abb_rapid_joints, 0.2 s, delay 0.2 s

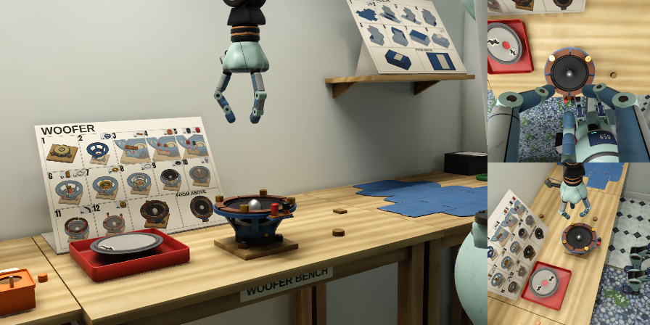R joints -17 21 90 -3 61 143, 491 145 277, 1 0 -100, -58 -81 -1, 45, tips 0 -31 147, 27 15 146, -26 15 146. Torso joints 280. Base. Camera -349 746 321, 81 -57 -14, -58 -82 -3
MoveAbsJ [-16.6,20.9,90.0,-2.6,61.1,143.1], vmax, fine, tool0;
g_MoveTo 45.2;
Set_thumb [0.0,-31.0,146.6];
Set_index [26.6,15.0,146.2];
Set_middle [-26.1,15.3,146.2];
Set_torso [280.0];
Set_base [0.0,0.0,0.0];

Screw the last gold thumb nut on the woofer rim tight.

MoveAbsJ [-16.6,20.9,89.9,-2.7,61.6,143.1], vmax, fine, tool0;
g_MoveTo 45.4;
Set_thumb [0.0,-30.8,146.5];
Set_index [26.7,15.2,146.2];
Set_middle [-26.9,16.1,146.3];
Set_base [-0.1,-0.2,0.0];
